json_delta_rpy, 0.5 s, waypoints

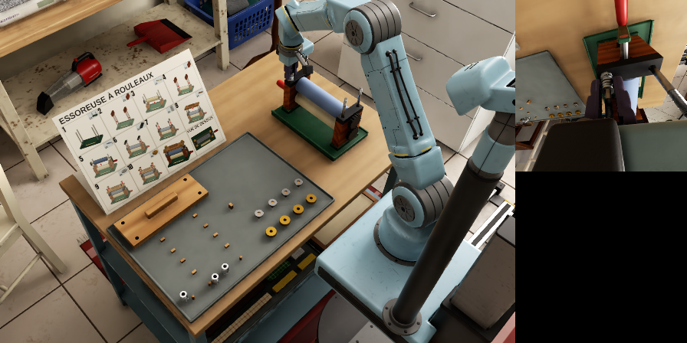R 610 -123 167, 0 0 -100, -3 -100 0, 16. Base. Camera -168 756 1168, 45 -43 -78, -69 -72 0

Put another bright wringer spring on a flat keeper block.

{"arm": {"position": {"x": -0.8, "y": 2.1, "z": -0.1}, "grip": 0.38}}
